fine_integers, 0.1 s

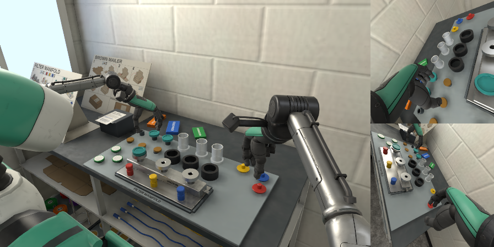R 493 -259 186, 1 0 -100, 75 66 0, 34, tips 15 22 124, 24 71 126, 6 72 125, -10 40 66, -22 39 60. L 605 203 106, -1 0 -100, -79 62 1, 58, tips 15 -10 125, 21 -83 126, 4 -83 126, -12 -83 122, -27 -86 109. Base. Camera -7 -434 564, 71 54 -45, 59 -81 -2
49290,-25882,18598,12849,28582,9,3394,1530,2230,12430,2352,7098,12562,608,7150,12494,-969,3994,6616,-2158,3882,5981,60456,20258,10571,13684,-28171,-32,5758,1522,-1019,12479,2137,-8286,12568,370,-8269,12569,-1239,-8291,12168,-2732,-8586,10932,0,0,0

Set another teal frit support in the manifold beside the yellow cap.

49290,-25880,18557,12852,28595,5,3375,1533,2251,12421,2359,7065,12520,602,7124,12482,-961,3991,6576,-2125,3920,5952,64938,22673,8929,13742,-28220,-14,5756,1516,-976,12479,2133,-8305,12568,373,-8286,12571,-1236,-8228,12168,-2721,-8584,10933,-5,7,5
